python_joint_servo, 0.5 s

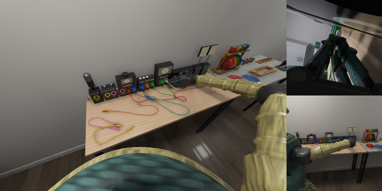R joints 92 44 61 74 14 -80 -27, 806 -172 900, -28 96 -1, 1 -1 -100, 8. Torso joints 565. Base. Head 5 46. Camera 131 5 1415, 70 6 -72, 8 -100 0
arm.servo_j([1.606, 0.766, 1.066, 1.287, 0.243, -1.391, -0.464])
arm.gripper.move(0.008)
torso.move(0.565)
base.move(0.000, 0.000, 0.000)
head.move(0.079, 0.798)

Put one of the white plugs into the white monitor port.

arm.servo_j([1.598, 0.740, 1.069, 1.250, 0.251, -1.400, -0.458])
arm.gripper.move(0.000)
base.move(0.000, 0.000, -0.001)
